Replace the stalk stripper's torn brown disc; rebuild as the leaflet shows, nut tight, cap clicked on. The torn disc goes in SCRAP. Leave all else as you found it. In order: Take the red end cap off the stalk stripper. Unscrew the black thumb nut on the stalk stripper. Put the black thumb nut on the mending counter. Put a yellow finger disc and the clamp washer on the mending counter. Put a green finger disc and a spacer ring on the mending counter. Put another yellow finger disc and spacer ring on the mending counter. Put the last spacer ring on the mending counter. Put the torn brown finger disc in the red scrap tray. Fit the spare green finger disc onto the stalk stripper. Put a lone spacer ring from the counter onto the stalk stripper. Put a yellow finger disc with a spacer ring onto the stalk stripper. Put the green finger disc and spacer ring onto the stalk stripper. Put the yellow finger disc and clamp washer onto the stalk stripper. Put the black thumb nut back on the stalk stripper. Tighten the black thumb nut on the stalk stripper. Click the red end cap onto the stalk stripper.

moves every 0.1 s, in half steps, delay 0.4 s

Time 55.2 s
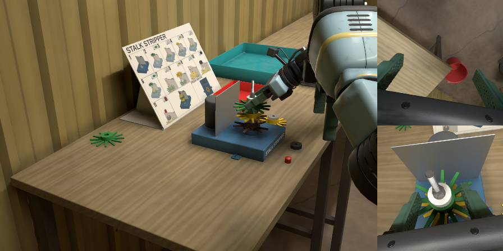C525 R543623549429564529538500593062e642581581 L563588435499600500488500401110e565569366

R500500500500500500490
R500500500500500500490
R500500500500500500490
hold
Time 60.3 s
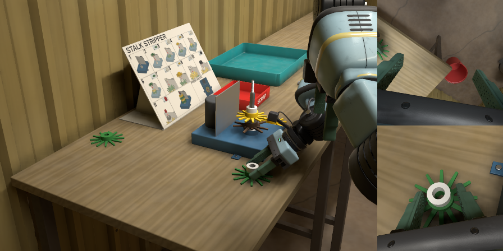C525 R538654501423564500500500600049e608587566 L563588435499600500488500401110e565569366

R514446515501504498500
R527436533500508498500e546474526
R535430551500512500500e568480541
R539426565500514500500
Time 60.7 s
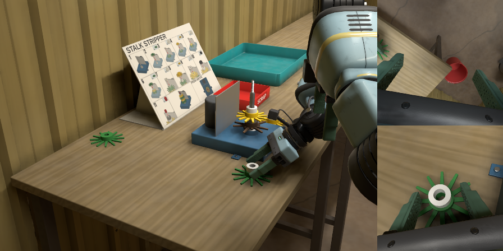C525 R538651501423564501501500600062e609586566 L563588435499600500488500401110e565569366

R534426570500516500500
R527426576500518500500
R520430580500520500500
R509434584500520500500
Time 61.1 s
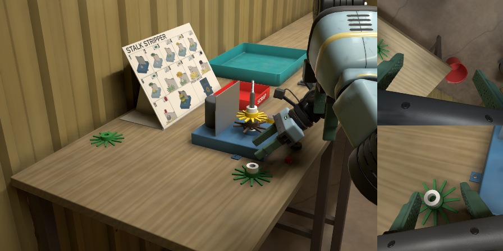C525 R544638508424565505506500600062e618580572 L563588435499600500488500401110e565569366

R496440590502520500500e551510516
R483462589502516500500e536518512
R473490583500516500500
R470530563500514500500
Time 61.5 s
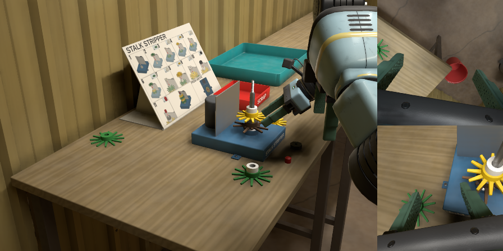C525 R550622524425564514519500598062e635577579 L563588435499600500488500401110e565569366

R476562543500512500500
R487568522500510502500
R496556507
R500540500502502500500
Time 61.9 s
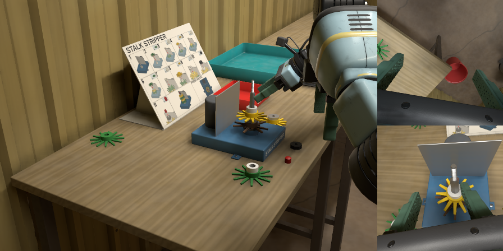C525 R547614543427565524531500595062e644580582 L563588435499600500488500401110e565569366

R500526500
R500516500500500500500
hold
hold
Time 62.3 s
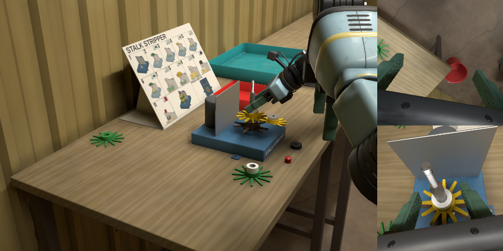C525 R543627549429564529538500593062e642582582 L563588435499600500488500401110e565569366

R500498500500500500460
R500498500500500500460
R500500500500500500460
R500500500500500500460
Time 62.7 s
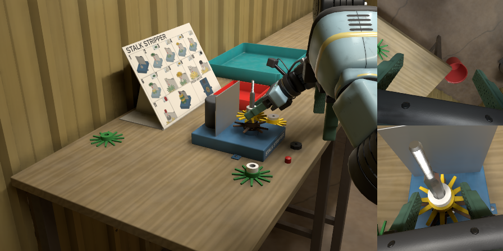C525 R543631549429564529538500592062e641583581 L563588435499600500488500401110e565569366

hold
hold
R500490498
R500474498
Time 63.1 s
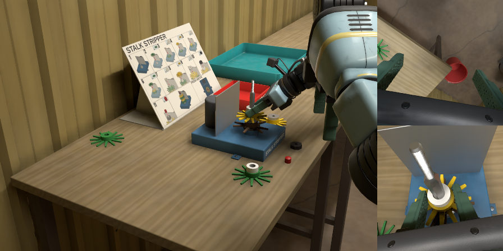C525 R543630549429564529538500592039e641583581 L563588435499600500488500401110e565569366

R500450500
R500432500e508490500
R500422500
R498420500
R498420499
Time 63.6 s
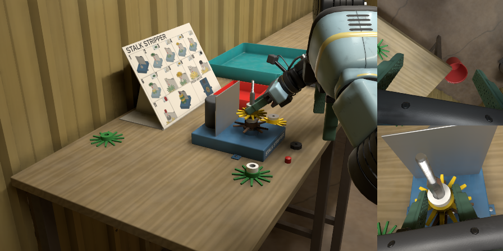C525 R543627549429564529538500592038e641582581 L563588435499600500488500401110e565569366

R500426498
R500446500
R499464502
R498484500
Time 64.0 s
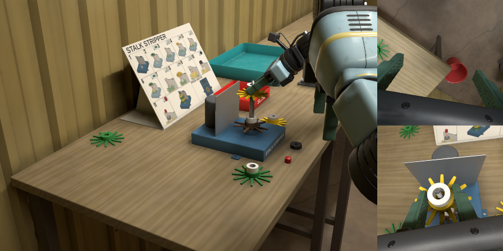C525 R543610549429564529538500593038e643578581 L563588435499600500488500401110e565569366

R500494500
hold
hold
R506492509
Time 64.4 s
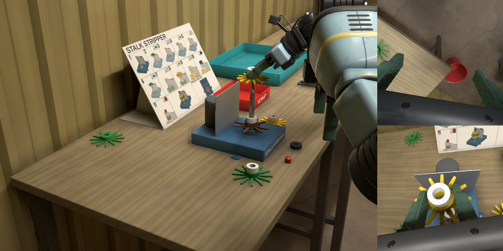C525 R543600549429564529538500593038e643574580 L563588435499600500488500401110e565569366

R517486518500502500500
R539492540500504500500
R556508558500504500500
R564526566500504500500
R564538568500506500500
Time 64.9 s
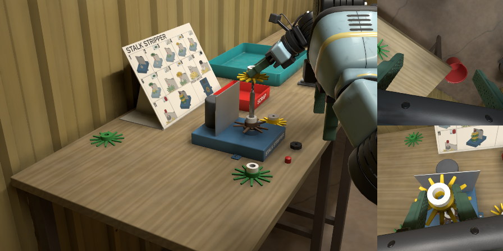C525 R544599549429564529538500593038e643574580 L563588435499600500488500401110e565569366

R560546566500506500500
R557552564500506500500
R559558562500506500500e575578487
R557560562500506500500e578570481
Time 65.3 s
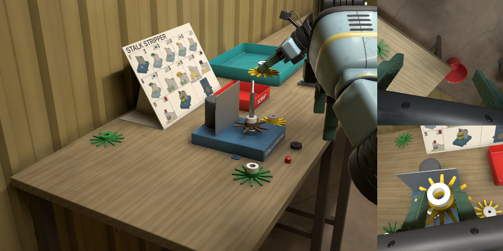C525 R554600560430564531540500591038e656584584 L563588435499600500488500401110e565569366

R554562561500506500500
R553564557500506500500
R551568555500506498500
R548570554500506500500
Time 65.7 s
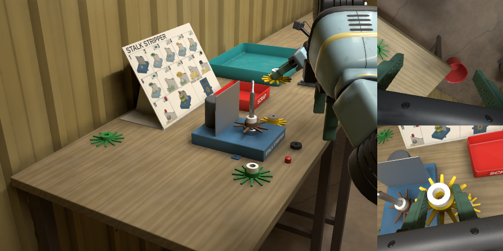C525 R567611574431564534544500590038e672602583 L563588435499600500488500401110e565569366

R546574552500506500500
R546576550500506500500
R542578545500506500500
R537578540
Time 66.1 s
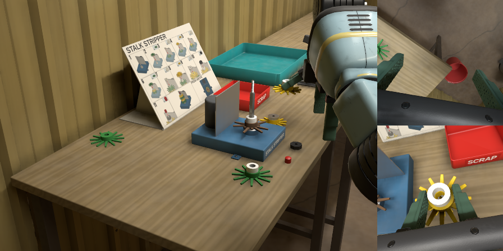C525 R578625587433565537548500588038e687615577 L563588435499600500488500401110e565569366

R523568525
R511552512502502500500
R505534503
R502520500
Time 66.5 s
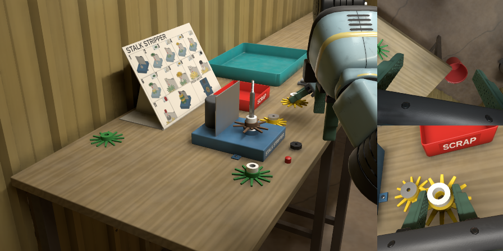C525 R588641598434564540552500585038e699624569 L563588435499600500488500401110e565569366

R500510500
hold
hold
R500506500
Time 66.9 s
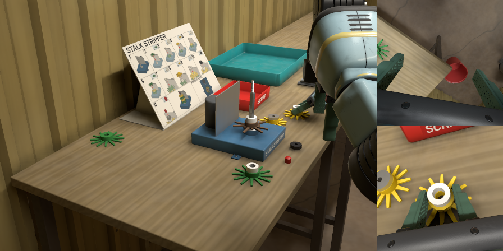C525 R591653602435564541553499585038e702627565 L563588435499600500488500401110e565569366

R500502500497500497514
R500502500497500497511
hold
hold
R500496500500500500513
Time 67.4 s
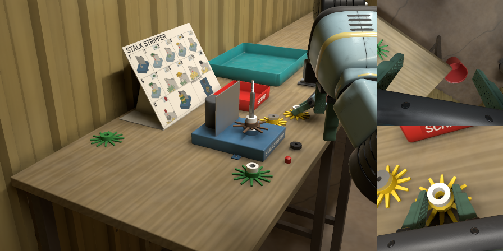C525 R591653602434563541553500585038e703627565 L563588435499600500488500401110e565569366

R500486500
R500470498
R496448491
R490428478500498500500
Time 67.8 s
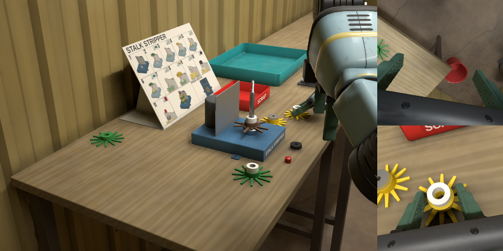C525 R591654602435565540553500585049e702627565 L563588435499600500488500401110e565569366

R483420457500496500500
R474422436500494500496
R467430424
R461438419500496500497
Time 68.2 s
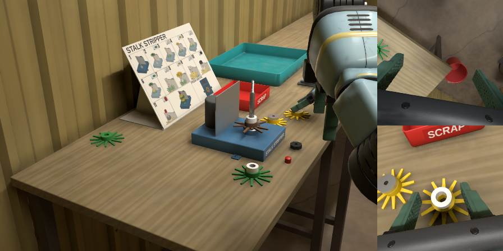C525 R591647601435565540553500585062e702625566 L563588435499600500488500401110e565569366

R454444417500494500500
R448450414500492500500
R441458414500492500500
R438466417500494500497
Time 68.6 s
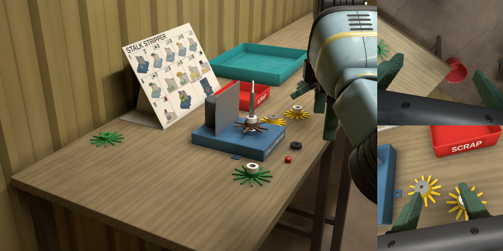C525 R586631589434565538550500586058e696620572 L563588435499600500488500401110e565569366

R431474420500494500500
R424484426500492500500
R416502434500492500500
R412522446500494500500
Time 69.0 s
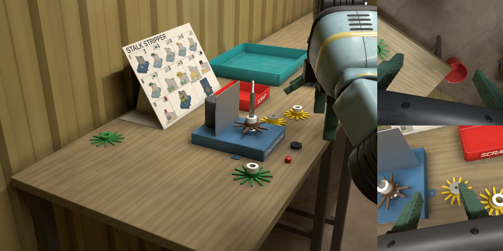C525 R575620570432564535546500589057e680608581 L563588435499600500488500401110e565569366

R417546463500494500500e410452487
R429564481e429484489
R455568495498496500500e457502492
R480558501
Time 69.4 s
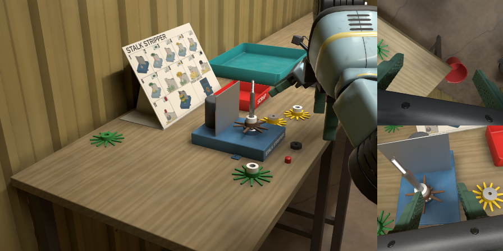C525 R559617554430564532542500591054e658589584 L563588435499600500488500401110e565569366

R494542501
R500528500
R502514501
hold
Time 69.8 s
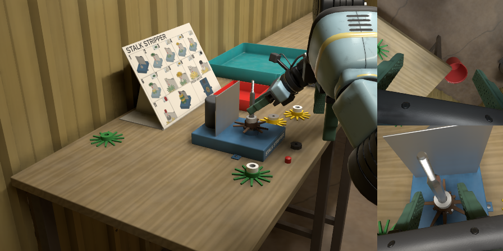C525 R544629548430565530539500592054e641582581 L563589435499600500488500401110e565569366

hold
R500500500500500500460
R500500500500500500460
R500500500500500500460
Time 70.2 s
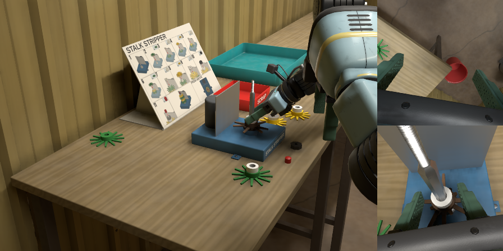C525 R543635549429564529539500592054e640583581 L563588435499600500488500401110e565569366

R500500500500500500463
hold
hold
hold
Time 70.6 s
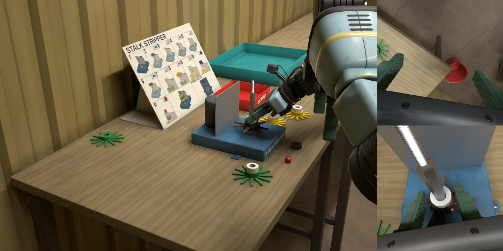C525 R543635549429564529539500592037e640583581 L563588435499600500488500401110e565569366

hold
R500488500
R498470500
R498446500
R500426500
R500414498
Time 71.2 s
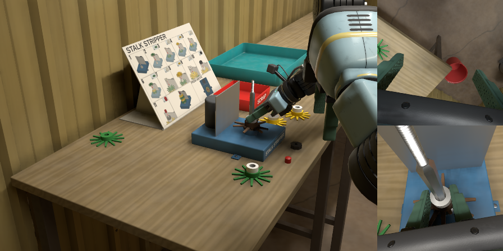C525 R543635549429564529539500592030e640583581 L563588435499600500488500401110e565569366

R498412499e506482499
R498414500e503482497
R498420500
R498438500
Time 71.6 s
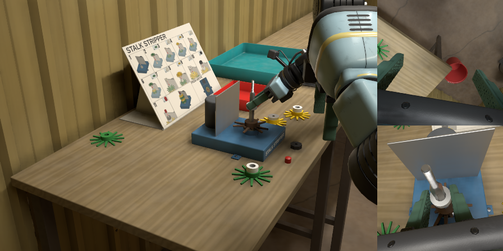C525 R544622549429564529538500592030e642580581 L563588435499600500488500401110e565569366

R498460500
R500482500
hold
hold
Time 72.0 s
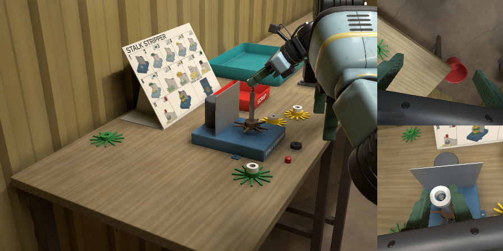C525 R543604549429564529538500592030e643576581 L563588435499600500488500401110e565569366

hold
R505492505
R514488513500502500500
R534502529500504500500
R554522544500506500500
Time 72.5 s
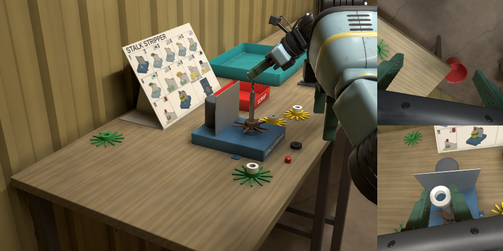C525 R543601549429564529538500592030e643574580 L563588435499600500488500401110e565569366

R569538555500508500500
R575546562500510500500
R577552561500510500500
R577554561500512500500
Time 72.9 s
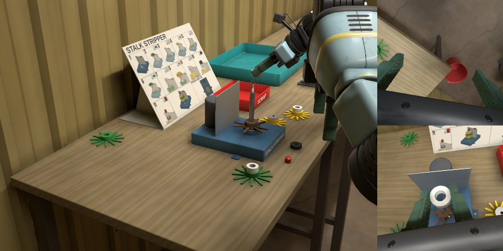C525 R548601553430564531540500592030e647576581 L563588435499600500488500401110e565569366

R577554561500512500500
R577554561500514498500e586586474
R575556562500514498500e588576466
R575556562500514500500
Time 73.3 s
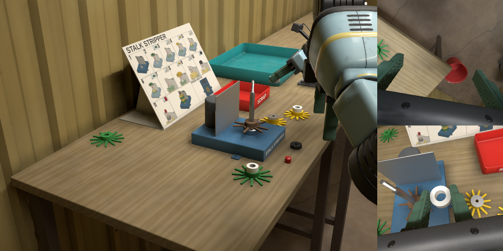C525 R565611566432564535546500589030e664594584 L563588435499600500488500401110e565569366

R577556561500514500500
R577556561502512500500
R575558562500512500500
R575558560500512500500
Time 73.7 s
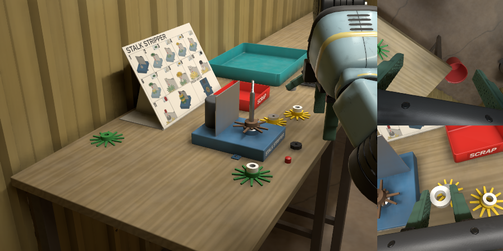C525 R581623580436565542555500584030e683613579 L563588435499600500488500401110e565569366

R575558560500512500500
R572558558500510500500
R567558553500508500500
R557556546500508500500
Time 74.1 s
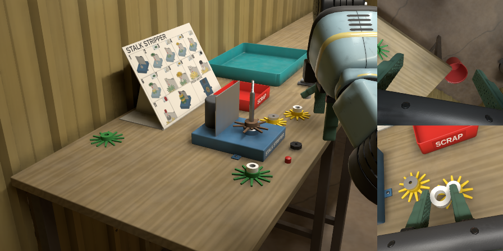C525 R597635593440564547562501578030e700627566 L563588435499600500488500401110e565569366

R536548528
R515538511
R504528501e501514487
R500518500
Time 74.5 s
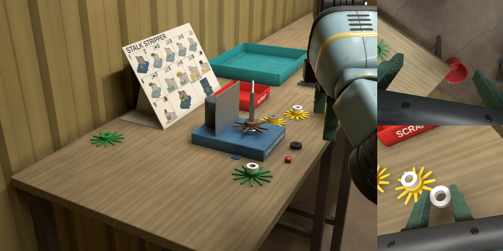C525 R612647605443564551568501574030e713632553 L563588435499600500488500401110e565569366

R500510500
hold
hold
R500504500
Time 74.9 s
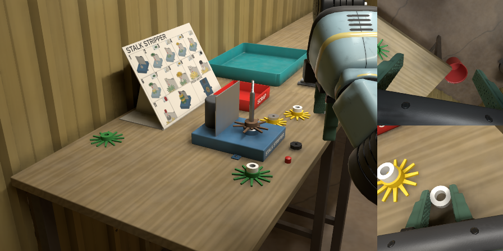C525 R615655608444564552569501573030e716634548 L563588435499600500488500401110e565569366

R500502500498502499514
R500500500500502498511
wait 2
R500498500498500500513
R500486500
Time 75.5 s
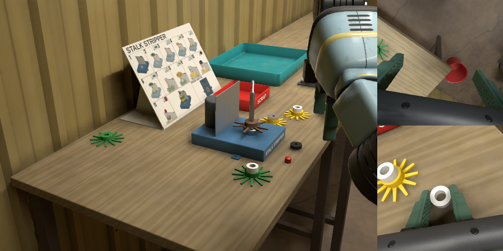C525 R615655608444564553569500573034e716635548 L563588435499600500488500401110e565569366

R500470500
R497444497500498500500
R494420493502496500500e494474526
R487404483502494500500e485474532
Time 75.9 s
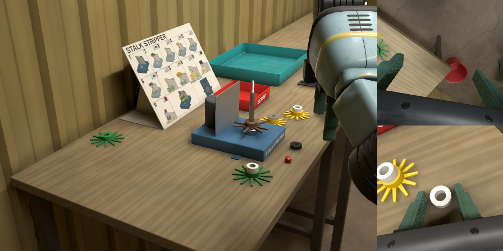C525 R615655608445565553569500572051e715635549 L563588435499600500488500401110e565569366

R481400474500494500500
R472402464500494500500
R467406457500494500503
R461412450500492500500
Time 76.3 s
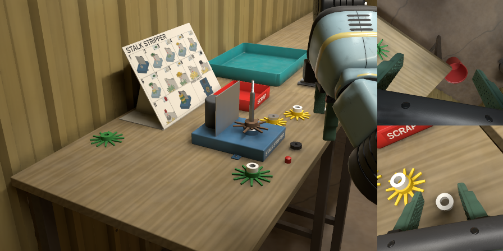C525 R615643607444564552568500573054e715631552 L563588435499600500488500401110e565569366

R457418443500492500503
R452424438500492500500
R445428437500492500500
R440436434500492500500
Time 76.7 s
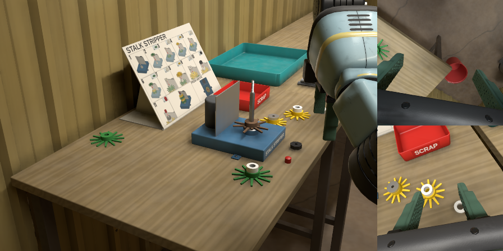C525 R610622599441564549565500576055e709624562 L563588435499600500488500401110e565569366

R436444432500490500500
R431450429500490500503
R427458430500492500500
R421468431500492500500
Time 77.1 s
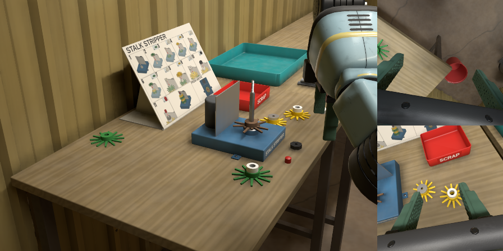C525 R600605586439564546560500580058e696614574 L563588435499600500488500401110e565569366

R417478432500490500500
R414494435500490500500
R411510440500490500500
R411530450500492500500
